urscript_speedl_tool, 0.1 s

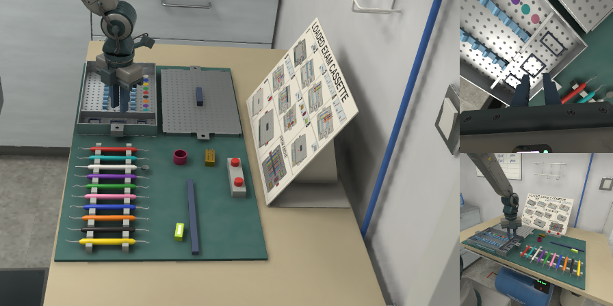R -180 870 1284, 0 100 0, 79 0 -61, 20. Base. Camera 949, 6 61 79, 99 -10 0

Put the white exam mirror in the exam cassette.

speedl(in_tool([-0.065, 0.135, 0.000, -0.01, -0.01, 0.72]), a=5)
rq_move(208)
set_base([0.000, 0.000, 0.00])
